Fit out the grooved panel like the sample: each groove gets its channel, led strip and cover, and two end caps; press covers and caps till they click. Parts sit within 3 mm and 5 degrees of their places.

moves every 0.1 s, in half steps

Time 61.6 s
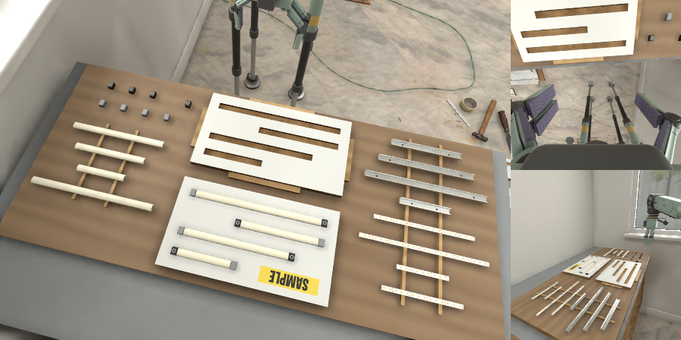C568 R507627380500600500404500530120e585593418

hold
Re501512488
Re501532470
Re501544458
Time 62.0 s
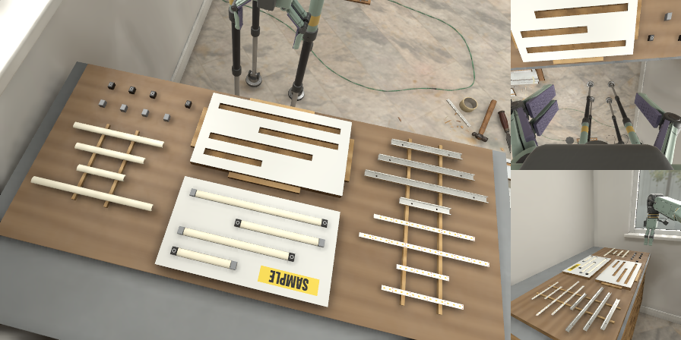C568 R508627380500600500404500530120e585597415

Re500532468
hold
hold
hold
hold
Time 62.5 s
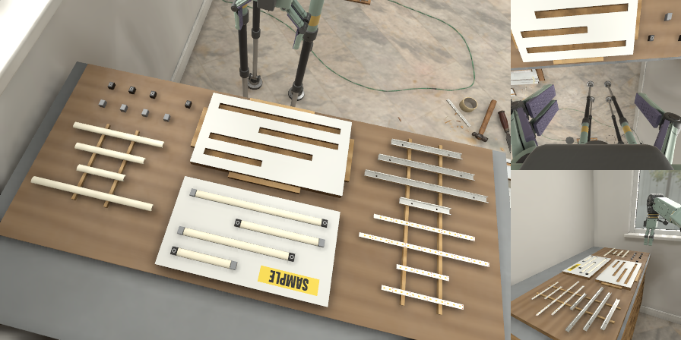C568 R507627380500600500404500530120e585601411

B501503500
B502509500
B503515500
B504520500
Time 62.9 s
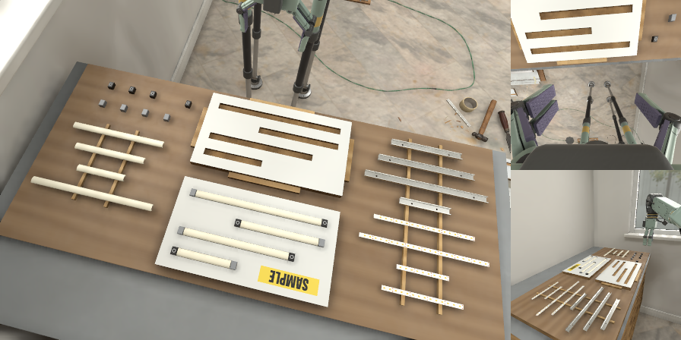C568 R511627378500600500404500530120e588600410

B504524500
B505528499
B506532499
B507535500
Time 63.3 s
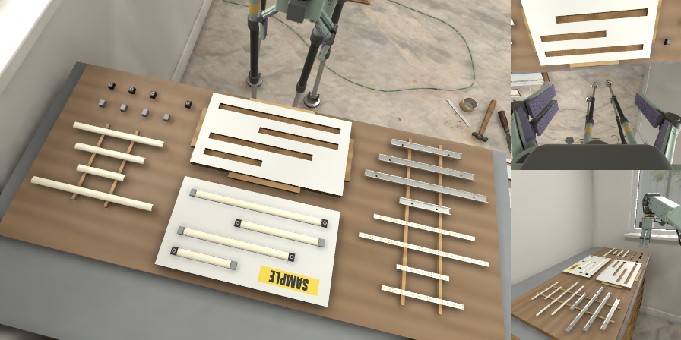C568 R522627372500600500405500530120e598600404

B508539500
B508540500
B509542499
B509543499
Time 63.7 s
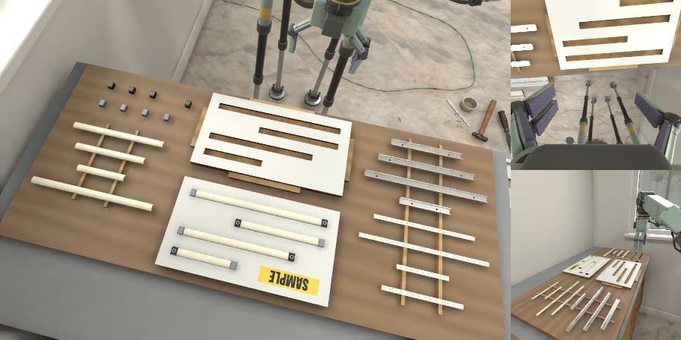C568 R538627364500600500405500530120e613601396

B509544499
B508544500
B508542500
B508540500
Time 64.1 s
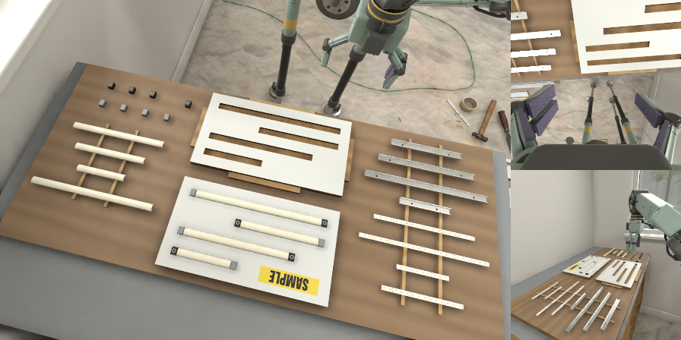C568 R554627355500600500405500530120e630601386

B508537499
B507535499
B506532500
B505527500
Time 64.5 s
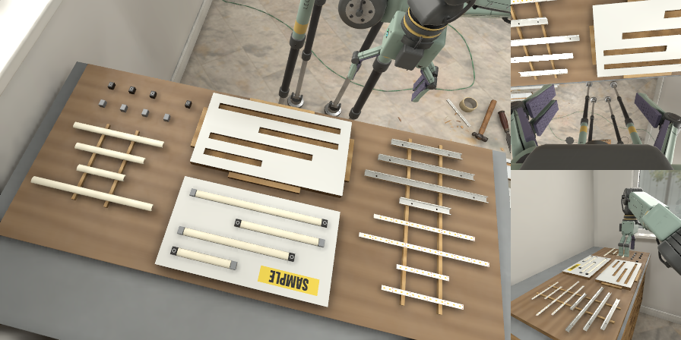C568 R567627348500600500405500530120e643601379

B504522500
B504518499
B503513500
B501507500
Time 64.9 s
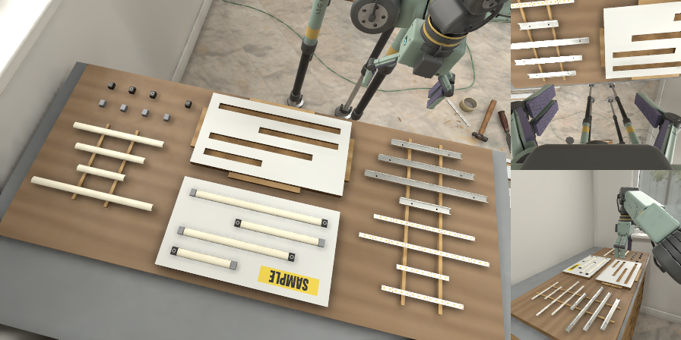C568 R573627344500600500405500530120e650601375

hold
hold
hold
hold
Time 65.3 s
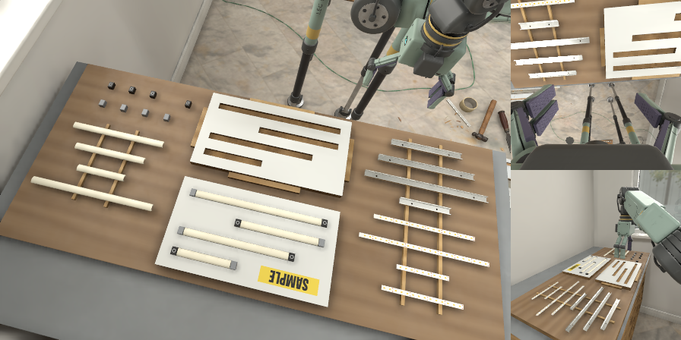C568 R573627345500600500405500530120e651601375

hold
hold
R500502498500494500460e501490510
R503506494500486500460e501480522
R505510491500474500460
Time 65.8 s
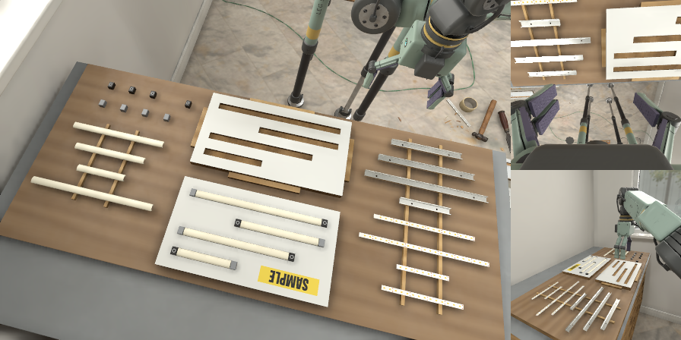C568 R573628344500600500403500526114e651598377

R510514487500466500460
R510520481500464500460
R513526475500462500460e504490519
R515530472500462500460e504492517
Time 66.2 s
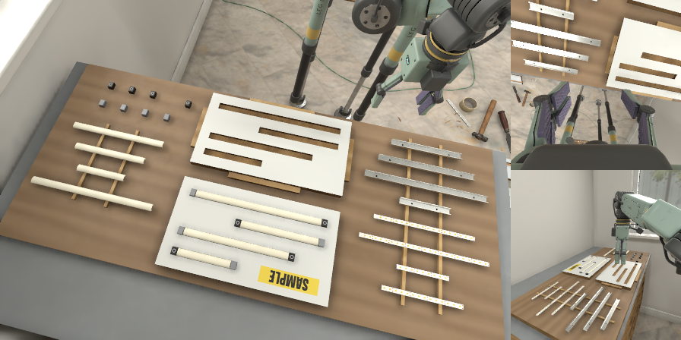C568 R575632340500600500400500500080e652596381

R520534468498462500460e504496515
R520536466498464500460e505500513
R518536466500464500468e503498508
R518536466500462500500
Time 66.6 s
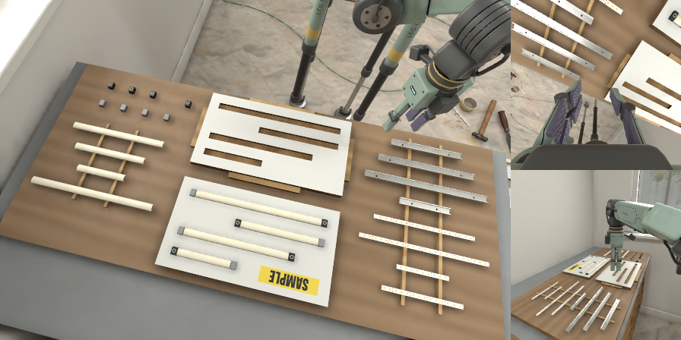C568 R579640333500600501404500472043e652596383

R520536464498462500500
R520538464498462500500
R520538464498462500500
R520538466500462500500e503516490
